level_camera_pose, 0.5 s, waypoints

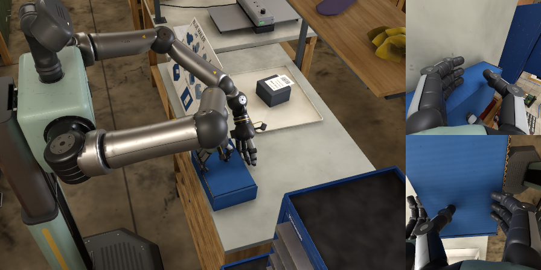R 37 1131 966, -1 100 0, -95 -1 -32, 68, tips 0 -44 145, 23 41 146, 0 41 147, -23 41 146. L 174 1160 990, 22 70 -68, 22 -71 -66, 36, tips 0 28 145, 23 -26 147, 0 -26 146, -23 -26 147. Base. Camera 1225, 0 72 70, 100 1 0
R509783491499600500405499468068t500500500i500500500m500500500r500500500 L544790497522570432522429434036t500500500i500500500m500500500r500500500 B500500500

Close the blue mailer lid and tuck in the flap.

R509785492509600503406509468065t500502500r500501500 L544790498522570432523429434035m500501501
